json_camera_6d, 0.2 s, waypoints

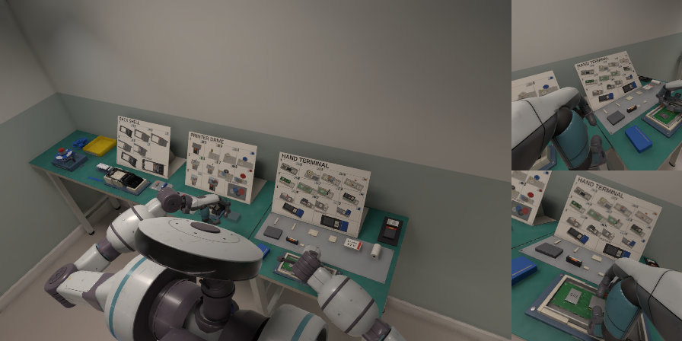R 201 393 1406, -5 67 74, 49 -63 61, 9, tips 24 36 134, 27 76 136, 9 55 79. L -139 210 1468, 48 76 43, -65 64 -41, 10, tips 24 -37 133, 26 -80 135, 9 -54 93. Base. Camera 1259, -13 -75 -64
{"right": {"position": [0.201, 0.393, 1.406], "rotation": [-0.869, -0.393, 0.299, 0.492, -0.626, 0.605], "gripper": 0.009, "thumb": [0.024, 0.036, 0.134], "index": [0.027, 0.076, 0.136], "middle": [0.009, 0.055, 0.079]}, "left": {"position": [-0.139, 0.210, 1.468], "rotation": [0.587, 0.086, -0.805, -0.651, 0.642, -0.406], "gripper": 0.010, "thumb": [0.024, -0.037, 0.133], "index": [0.026, -0.080, 0.135], "middle": [0.009, -0.054, 0.093]}, "base": [0.000, 0.000, 0.000]}

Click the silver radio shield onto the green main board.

{"right": {"position": [0.202, 0.399, 1.410], "rotation": [-0.865, -0.408, 0.292, 0.498, -0.624, 0.602], "gripper": 0.000, "thumb": [0.025, 0.046, 0.129], "index": [0.029, 0.067, 0.131], "middle": [0.009, 0.055, 0.079]}, "left": {"position": [-0.139, 0.210, 1.468], "rotation": [0.587, 0.086, -0.805, -0.651, 0.642, -0.406], "gripper": 0.009, "thumb": [0.024, -0.037, 0.133], "index": [0.026, -0.080, 0.135], "middle": [0.009, -0.054, 0.093]}, "base": [0.000, 0.000, 0.000]}
